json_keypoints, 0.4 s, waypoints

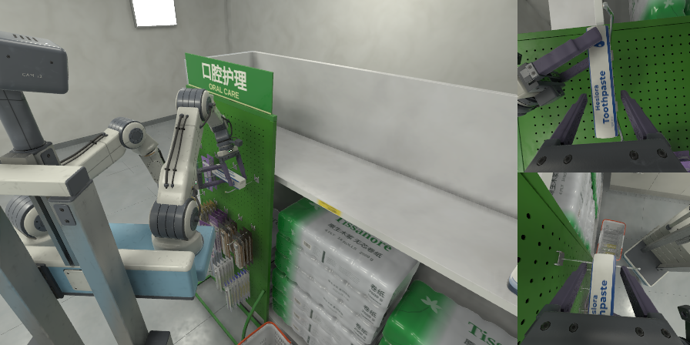R 696 -303 -3, -30 -32 -90, -73 68 0, 64. L 756 -234 -10, 46 -89 -1, 0 1 -100, 64. Camera -272 -425 627, 85 3 -52, 4 -100 1
{"right": {"points": [731.8, -264.9, 105.0, 726.2, -331.8, -3.0, 664.9, -274.3, -2.7]}, "left": {"points": [700.9, -127.3, -9.1, 756.2, -233.6, -51.6, 756.3, -234.0, 32.0]}}

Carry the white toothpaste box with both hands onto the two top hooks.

{"right": {"points": [732.1, -258.0, 138.3, 731.4, -329.6, 30.3, 660.2, -262.5, 30.6]}, "left": {"points": [677.8, -103.1, -8.3, 733.2, -209.4, -55.1, 733.2, -209.8, 37.5]}}
